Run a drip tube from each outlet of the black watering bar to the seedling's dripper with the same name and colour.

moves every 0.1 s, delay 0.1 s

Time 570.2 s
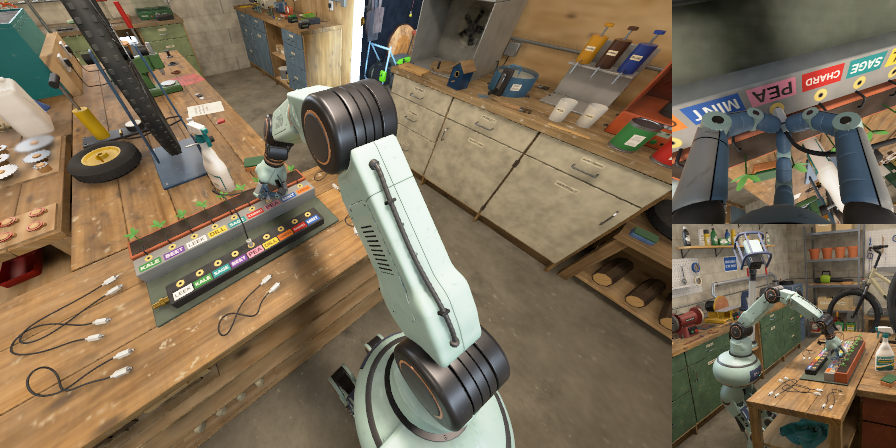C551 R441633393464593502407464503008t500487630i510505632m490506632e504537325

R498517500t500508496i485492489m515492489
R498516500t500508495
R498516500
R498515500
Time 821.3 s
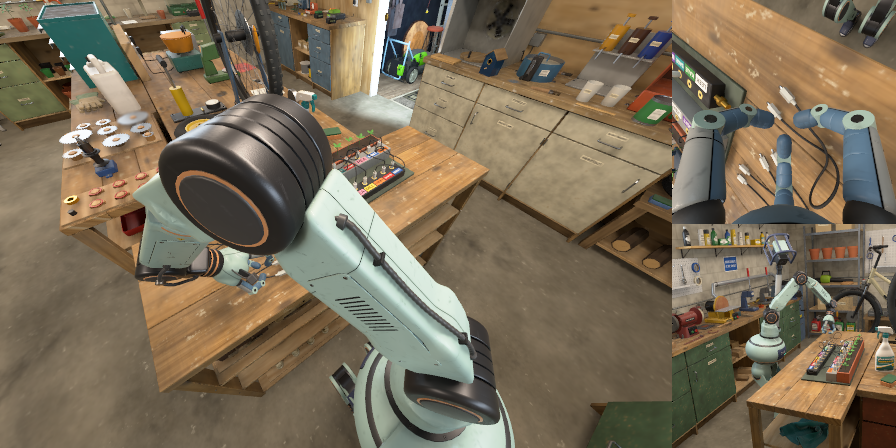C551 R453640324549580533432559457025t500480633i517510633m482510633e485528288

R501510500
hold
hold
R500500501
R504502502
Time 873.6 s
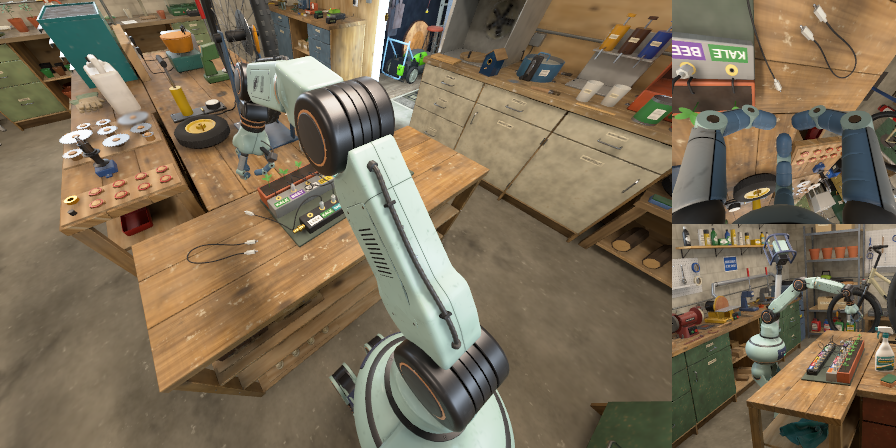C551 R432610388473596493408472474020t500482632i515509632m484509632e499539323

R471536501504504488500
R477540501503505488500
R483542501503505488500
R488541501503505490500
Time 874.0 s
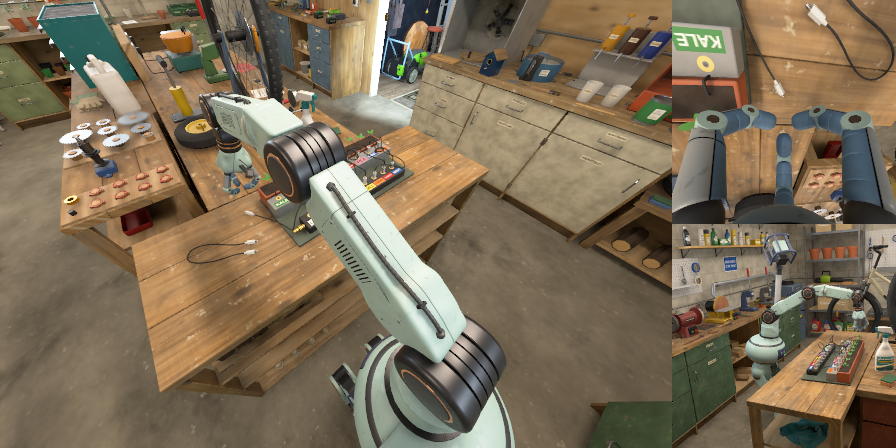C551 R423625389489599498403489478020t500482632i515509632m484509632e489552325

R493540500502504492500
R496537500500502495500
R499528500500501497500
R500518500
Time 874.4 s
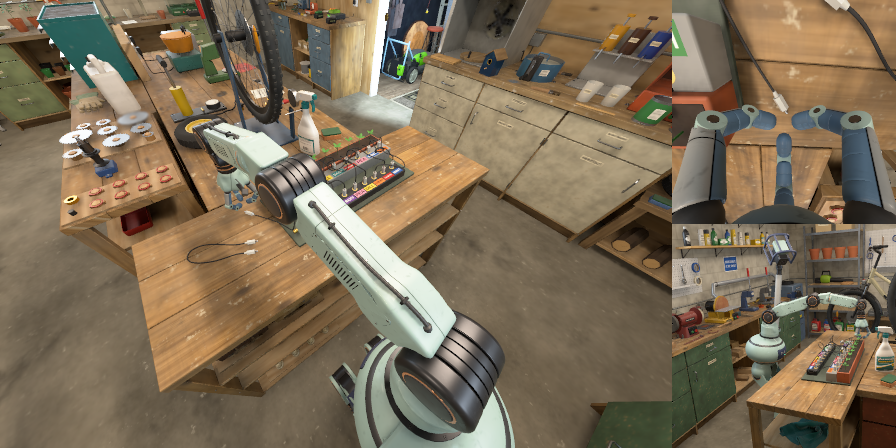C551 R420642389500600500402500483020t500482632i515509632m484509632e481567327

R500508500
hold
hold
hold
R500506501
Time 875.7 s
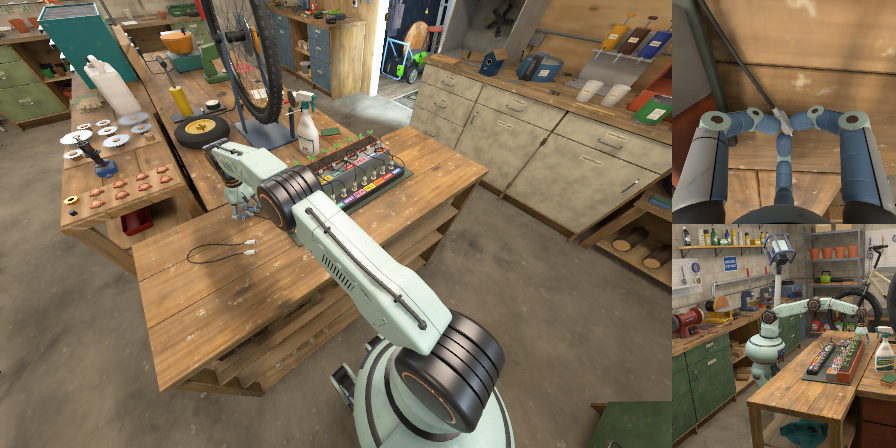C551 R420654390500600501401500483013t500489627i512507633m485509633e479574329

Rt500498505
Rt500498506i499500500
hold
Rt500496505
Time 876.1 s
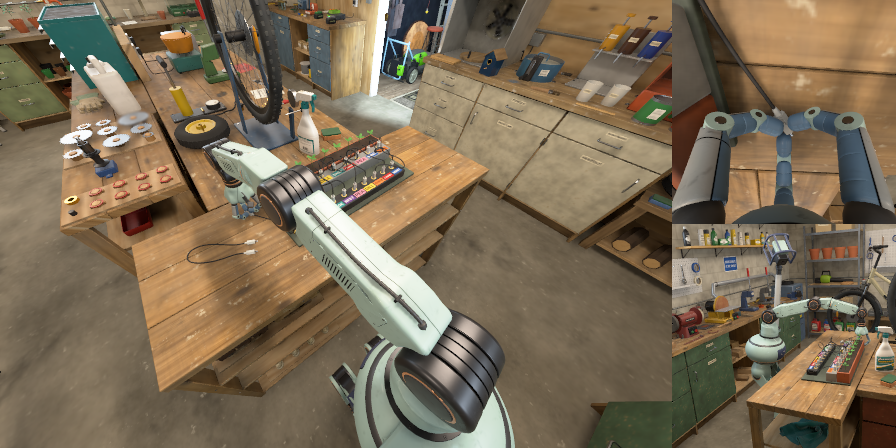C551 R420654390500600501401500483011t500491627i511507633m484509633e479574329

Rt500495504i496497497m503498498
Rt500496503i495496496m505497497
Rt500497504
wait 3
R500508499
R498508497
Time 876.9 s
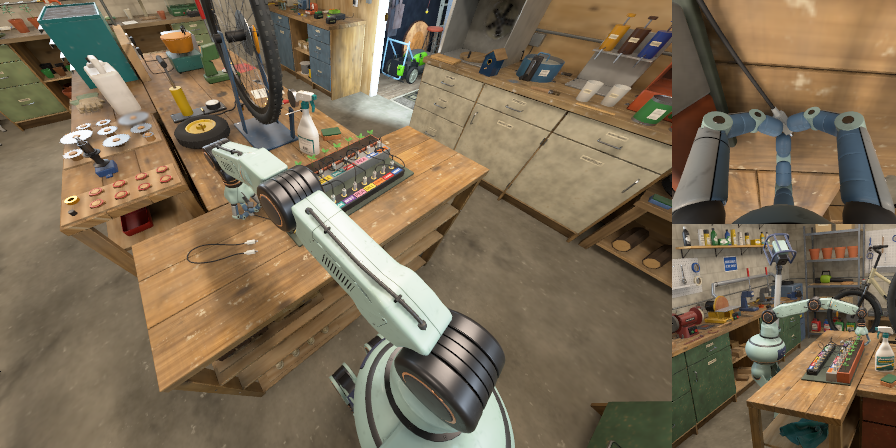C551 R420654390500600501401500483011t500490627i511506632m484508632e479574329

R496508493
R492508486
R489508480
R488507478
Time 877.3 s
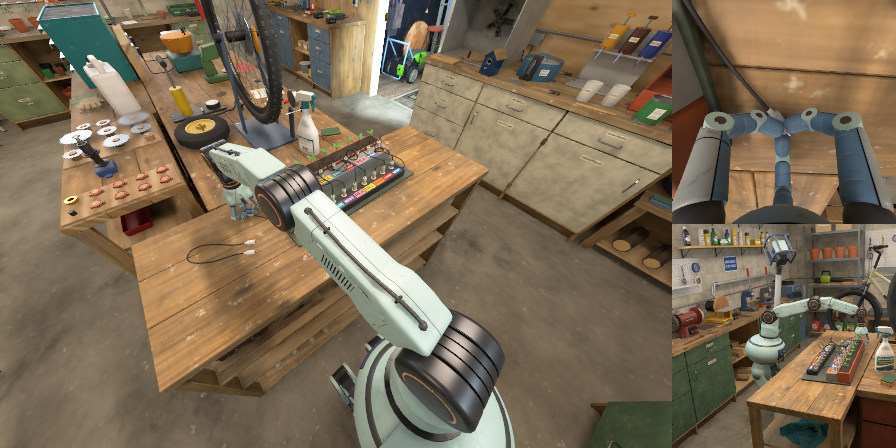C551 R418654387500600501401500483008t500491626i508504630m484507632e478573327

R488507480
R490507483i498499499m505499498
R494504490t500499503i498499500m505498498
R497499496t500501500i497499500
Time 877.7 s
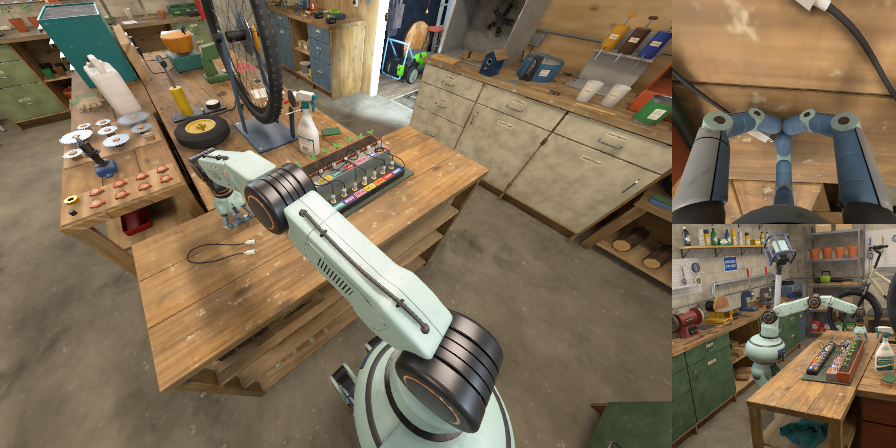C551 R414656379501600500401501483006t500488630i507503629m488507630e476570324

Rt500502500m502499500
Rt500502500m502499500
Rt500499501i504502502m498501502
Rt500501500i501501501m501499501
Rt500500501i504502502m500500502
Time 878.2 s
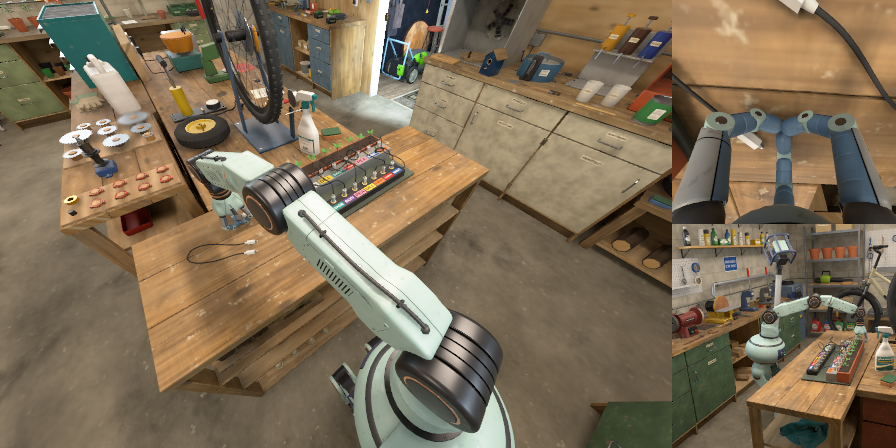C551 R413656378500600500401500483004t500489631i506504630m490506631e476569323

Rt500498501i505503502m499501502
Rt500490501i511506501m492505501
R500500500i509505501m491505501
R500500500t500492501m491505501
hold
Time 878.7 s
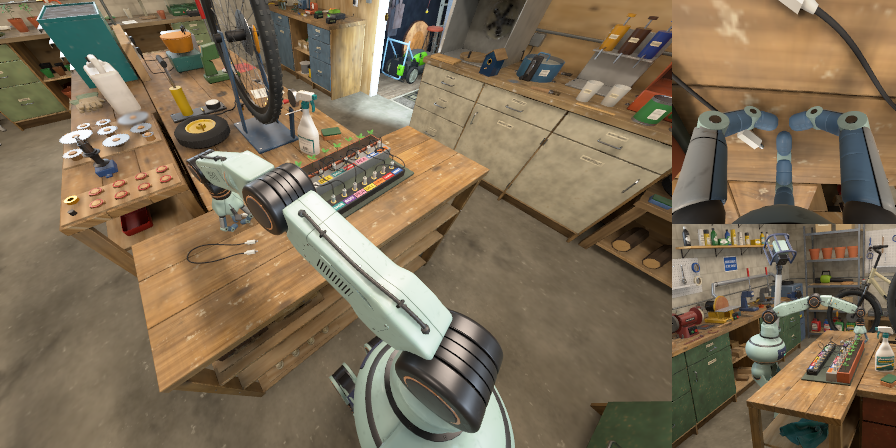C551 R413656378500600500401500483018t500482632i515508632m485509632e476569323

Rt500499500
Rm498501500
hold
R500500500
R500496500m500500501
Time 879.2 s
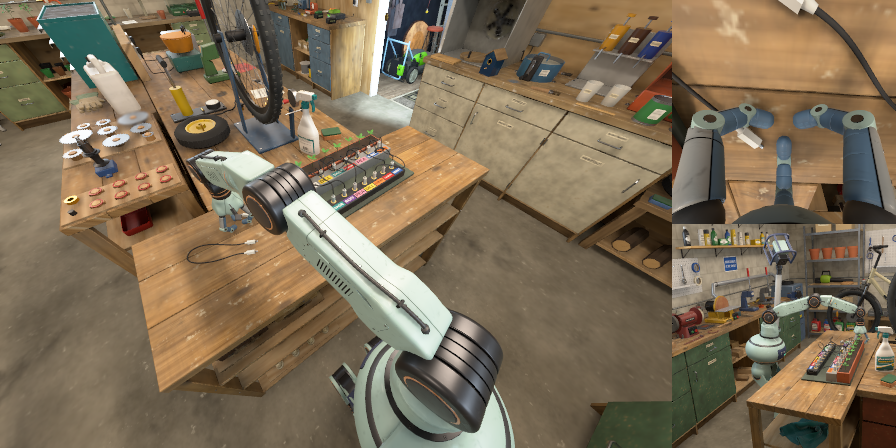C551 R413656378500600500401500483026t500479632i517510633m480511632e476569323

R500489500m502499500
R501481499500504502500
R502476498500511504500
R503477499500519506500
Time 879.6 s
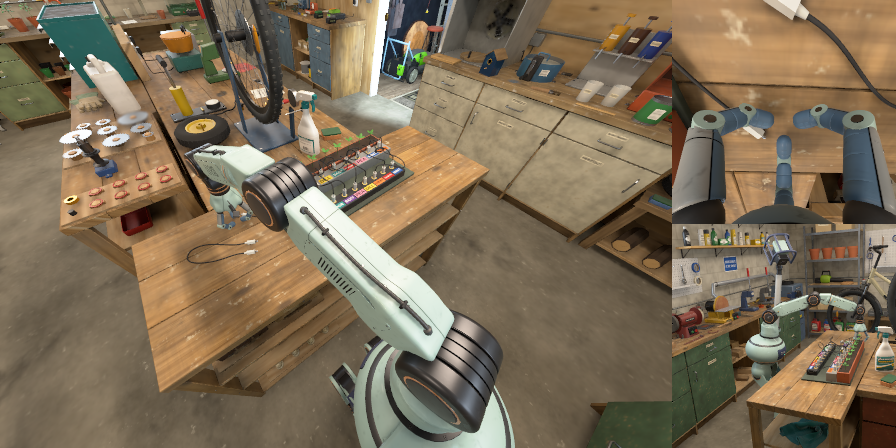C551 R413650378498600500401498487025t500479632i517510633m481511633e477566323

R503485499500524508500
R503491500500527510500
R504493501499528510500
R504494500499529510500
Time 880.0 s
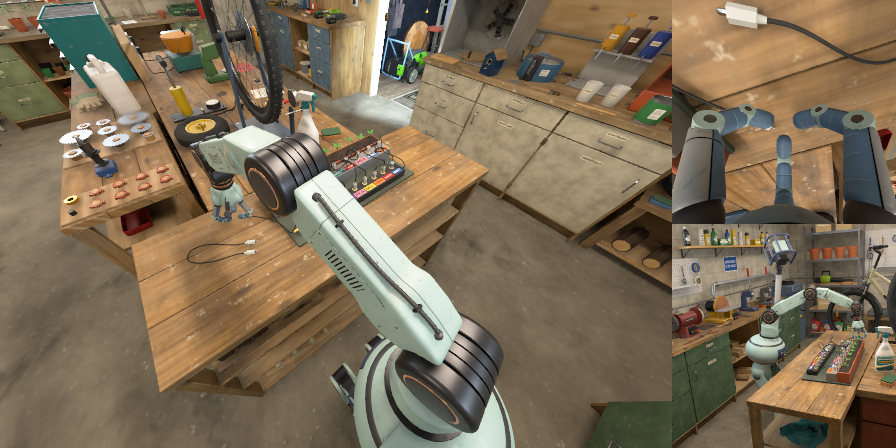C551 R414643378484599504406484529025t500479632i517510633m482511633e484551320

R504495500498528510500
R505495501498528510500
R506496502497528510500
R507497502497528510500
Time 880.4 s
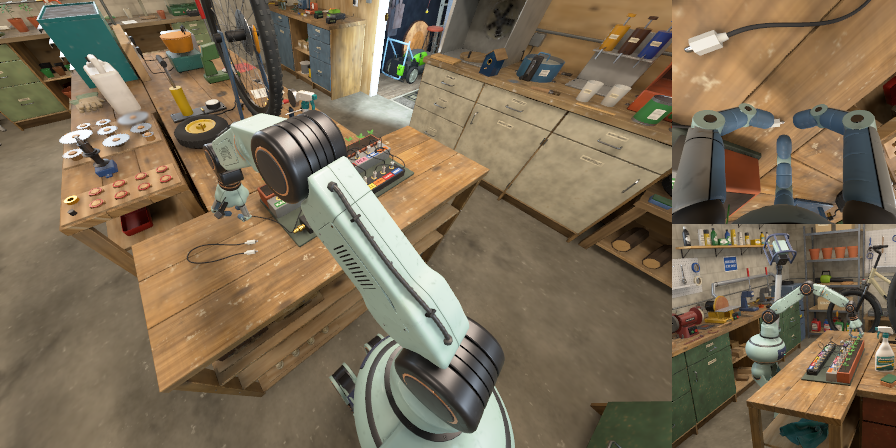C551 R416641378474596509426474562025t500479632i517510633m482511633e488544318

R507497502497528510500
R507497503497527511500
R508498503496527511500
R509500504496527511500
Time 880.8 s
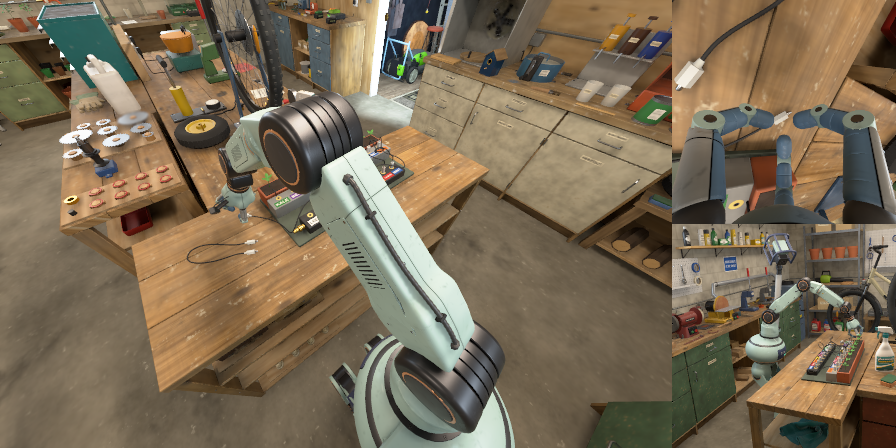C551 R419640380464592518462468587025t500479632i517510633m482511633e493537316

R509500504496527511500
R509501504496526510500
R509501504496524510500
R508504503497517507500
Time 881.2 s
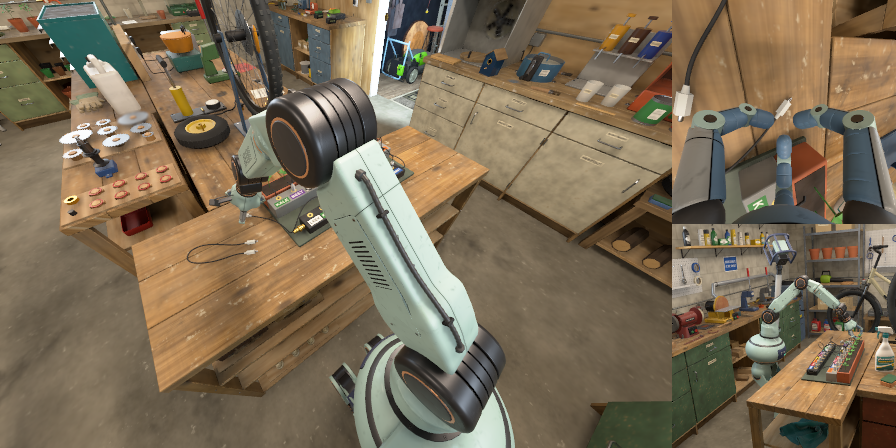C551 R423640382458587528504471596025t500479632i517510633m482511633e496533314

R507508503499508503500
R504508502
hold
hold
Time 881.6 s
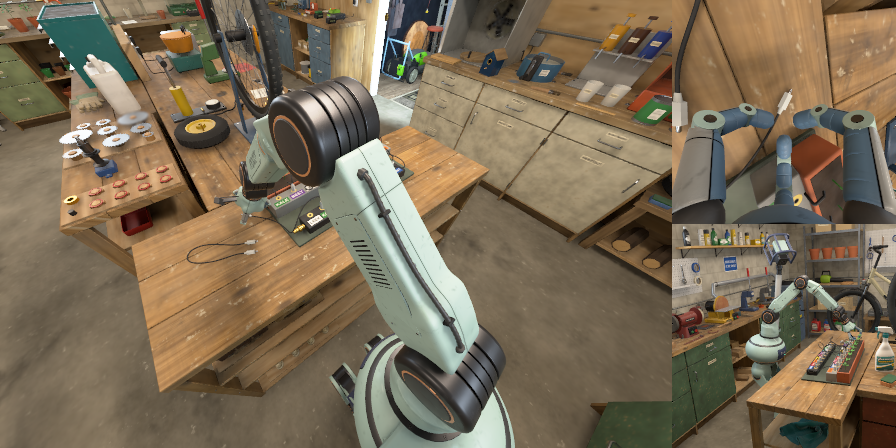C551 R425642383458585531517474595025t500479632i517510633m482511633e497533314

R500500500
R496503502
R492506505
R487511509499498500500
R484515510
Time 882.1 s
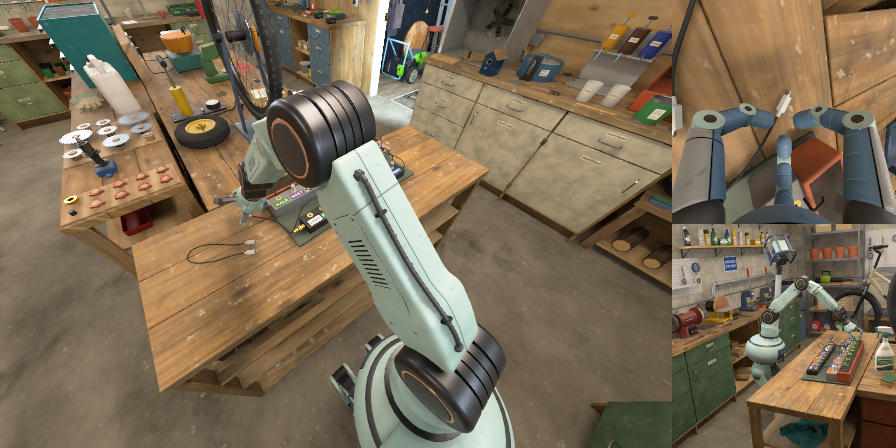C551 R423644384458585531517474595025t500479632i517510633m482511633e496535316

R489519507500498499500
R496519503
R500515501
R501510500t500505500i496498500m504497500
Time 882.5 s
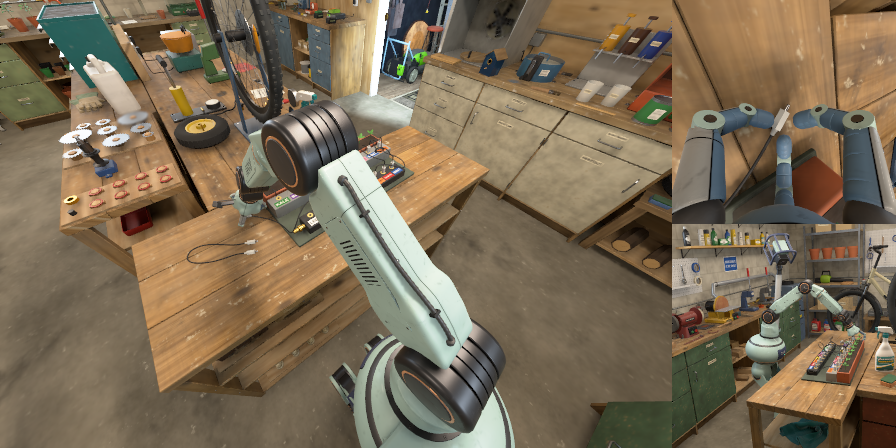C551 R419652387458586529514474596025t500479632i517510633m482511633e491543320

R501505500
R500503500i496498500m504498500
Rt500504500i496497500m504498500
R500503499t500504500i499500500m500501500
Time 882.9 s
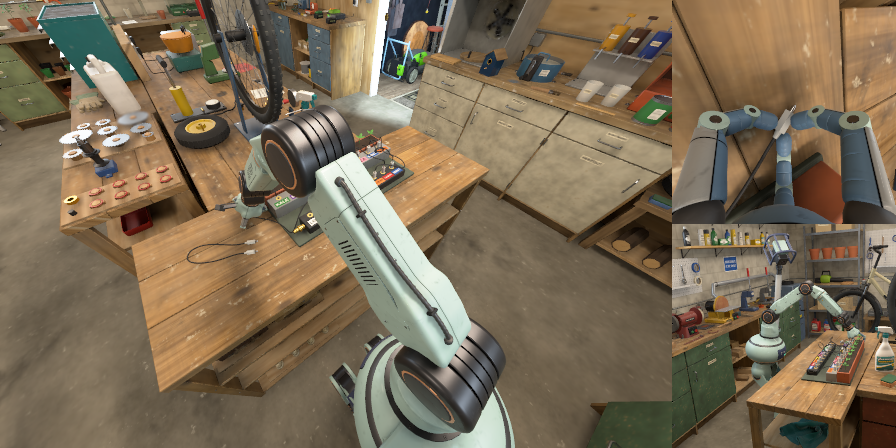C551 R419654387458586530514474596017t500484632i515508633m485508633e491543321

R500504499t500504500i499500500m499500500
Rt500499500m501499499
R500502500t500501498i494496497m506496497
R500498500
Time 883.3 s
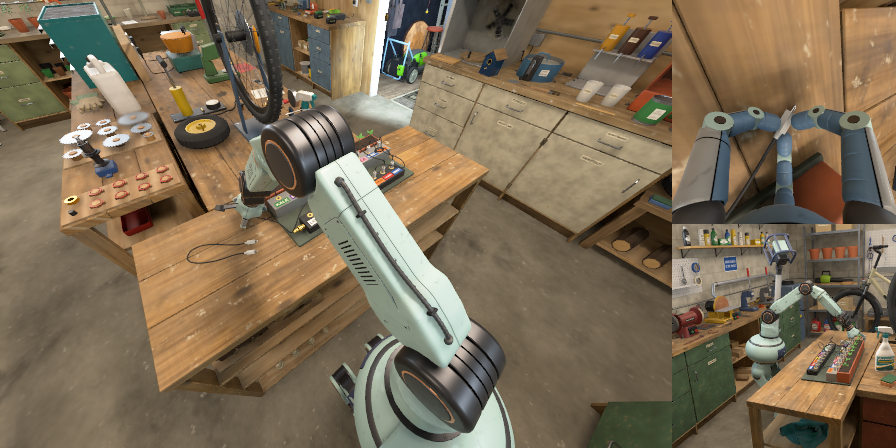C551 R419654387457585530514474595016t500486632i515509633m486509632e491543321

R500489500
R500480500t500503498i498499499
R500472500t500504498m504497497
R500468500i497498499m505496497
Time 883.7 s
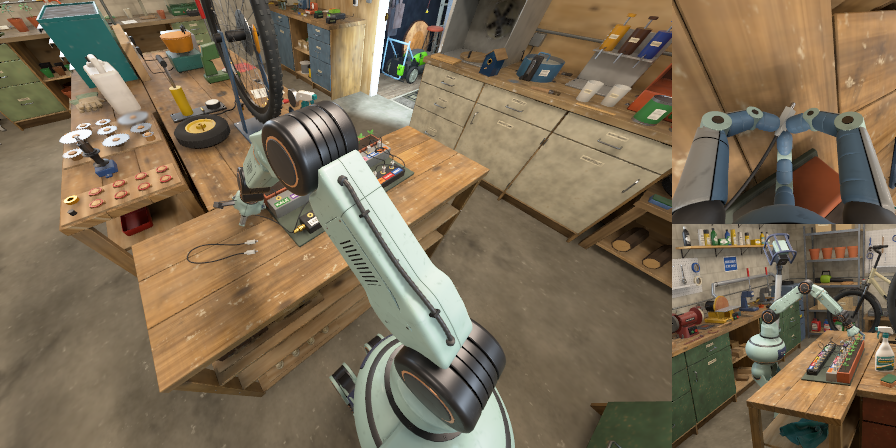C551 R419650387458586529514474596010t500486632i510505630m488508632e492541319

R500474500t500504498i496498498m505496496
R500483500t500504498i495497497m505496497
R500492500t500505498i495498498m505496497
Rt500505498i496498498m506496496
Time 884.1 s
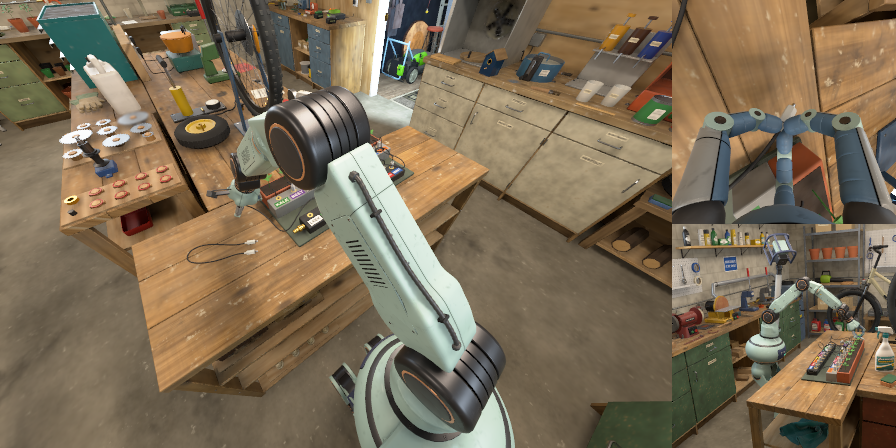C551 R419639387458586529514474596003t500489631i507504629m491506630e495536316

R500500500t500503499i499499500m504497498
Rt500505498i497498499m506495496
Rt500506497i495497498m508494495
Rt500507496i494497497m509494494
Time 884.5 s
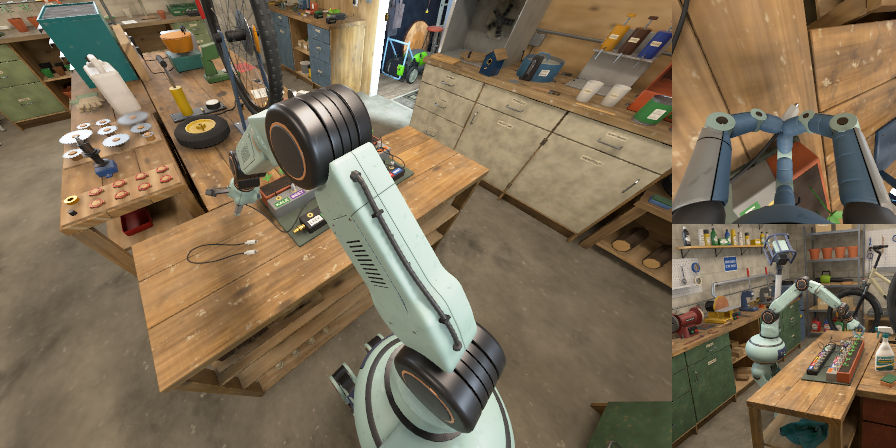C551 R419638387458586529514474596002t500490631i506503629m492506631e495535316

R500499500i494496496
R500493500t500508495m510493492
R500485500501497499500
R502477500506490495500
